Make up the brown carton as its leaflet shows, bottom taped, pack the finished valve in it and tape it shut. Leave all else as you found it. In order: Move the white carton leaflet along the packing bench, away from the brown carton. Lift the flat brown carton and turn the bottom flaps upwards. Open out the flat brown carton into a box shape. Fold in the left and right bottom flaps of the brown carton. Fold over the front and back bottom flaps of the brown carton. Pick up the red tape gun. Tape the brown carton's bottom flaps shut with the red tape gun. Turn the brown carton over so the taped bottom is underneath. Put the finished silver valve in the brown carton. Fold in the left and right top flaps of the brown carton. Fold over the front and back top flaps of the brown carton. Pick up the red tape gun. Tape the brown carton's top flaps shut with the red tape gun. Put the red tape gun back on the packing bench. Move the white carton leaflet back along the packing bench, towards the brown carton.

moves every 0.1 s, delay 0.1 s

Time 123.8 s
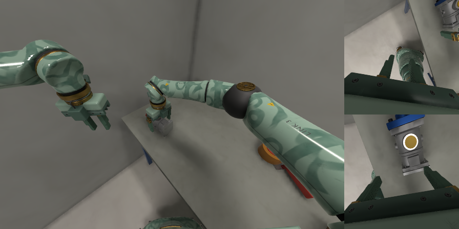C546 R487612349500600500569500572106e547544312 L440578315500600500600500506037e380519274 E497546

B520511499
B517509499
B515508498
B511506499
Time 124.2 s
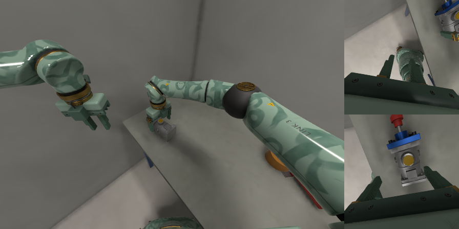C546 R487612349500600500569500572106e547544312 L440578315500600500600500506037e380519274 E497546

B506504500
hold
hold
hold
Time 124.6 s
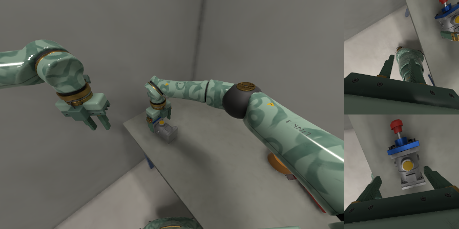C546 R487612349500600500569500572106e547544312 L440577315500600500600500506037e380519274 E497546

hold
hold
hold
R507503503500497500500
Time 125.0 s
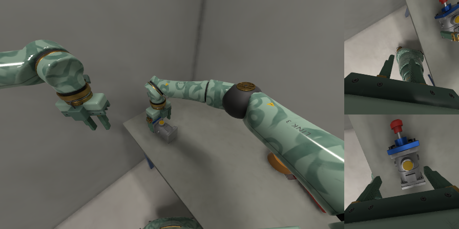C546 R487612349500600500569500572106e547544312 L440577315500600500600500506037e380519274 E497546

R513508506500495500500
R513514505500495500500
R508518503500497500500
R504522501
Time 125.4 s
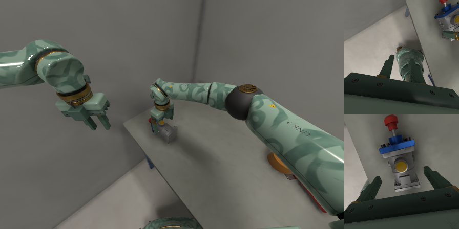C546 R491618351500600500564500577106e550547312 L440577315500600500600500506037e380519274 E497546

R501524500
R500526499
R500525499500499500490
R500521500
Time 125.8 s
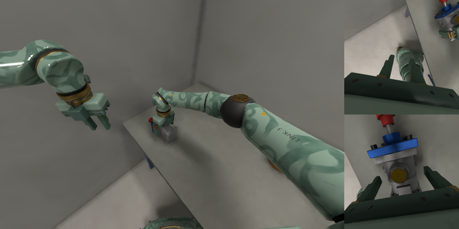C546 R491630351500600499564500577096e547554310 L440577315500600500600500506037e380519274 E497546

R500517500
R500509499
hold
R501500500
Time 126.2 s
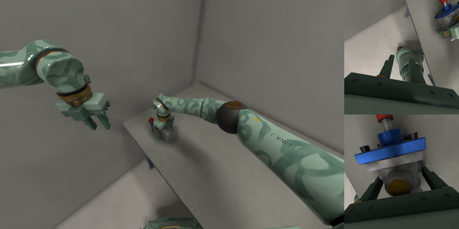C546 R492634351500600500564500577096e546556309 L440577315500600500600500506037e380519274 E497546

R500500500501500500470
hold
hold
hold
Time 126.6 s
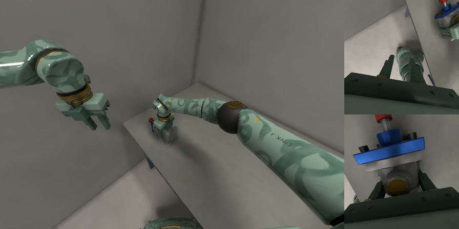C546 R492634351500600501564500577067e546556309 L440577315500600500600500506037e380519274 E497546

hold
R500499499499500500490
R500499499499500500490
R500499499499500500490
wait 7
R500480499
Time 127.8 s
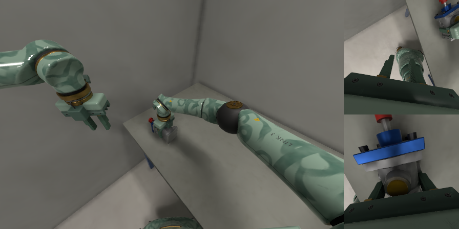C546 R492634351500600500564499577067e546557309 L440577315500600500600500506037e380519274 E497546

R500461500
R499448502
R500443500
R499444500
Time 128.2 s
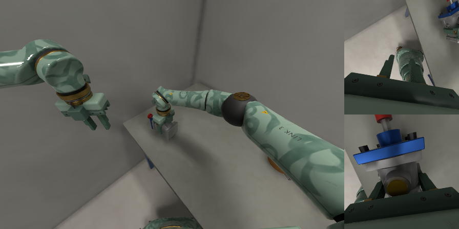C546 R492620351501600499564500577067e550545312 L440577315500600500600500506037e380519274 E497546

R500447500
R500449499
R500450498
R502454493
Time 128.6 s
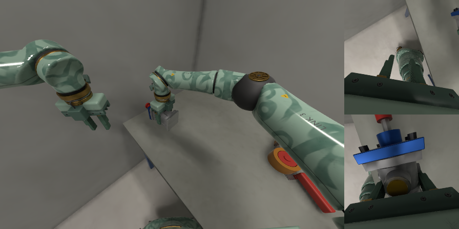C546 R492599351501600499563500577067e553533313 L440578315501600500600500506037e380519274 E497546

R505458489501502501500
R508464484501507501500
R510469479501512501500
R512474474500515500500e525492499
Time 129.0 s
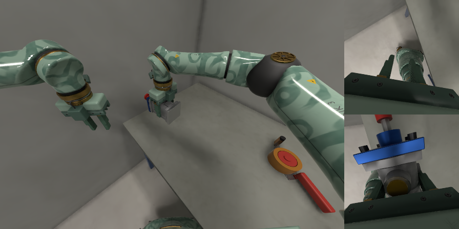C546 R495585345500600500569500572067e561525313 L440578315501600500600499506037e380519274 E497546

R514477469500516500500e526496499
R516481466500517501500e529493497
R518483463500517501500e529492496
R518484462500517500500e525495496
